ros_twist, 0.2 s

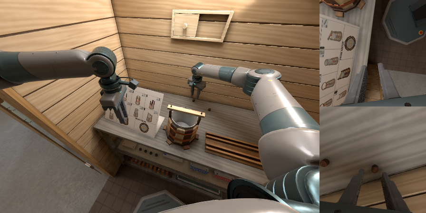R 747 -479 936, 9 -20 -97, 89 46 -1, 42. L 480 65 1121, 0 0 -100, -96 28 0, 26. Base. Camera 137 -21 1509, 69 -17 -71, -24 -97 0

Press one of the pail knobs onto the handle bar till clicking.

right_twist: {linear: {x: 0.027, y: -0.028, z: -0.027}, angular: {x: 0.00, y: 0.00, z: 0.00}}
right_gripper: {position: 0.042}
left_twist: {linear: {x: 0.000, y: 0.000, z: 0.000}, angular: {x: 0.00, y: 0.00, z: 0.00}}
left_gripper: {position: 0.026}
cmd_vel: {linear: {x: 0.000, y: 0.000}, angular: {z: 0.00}}
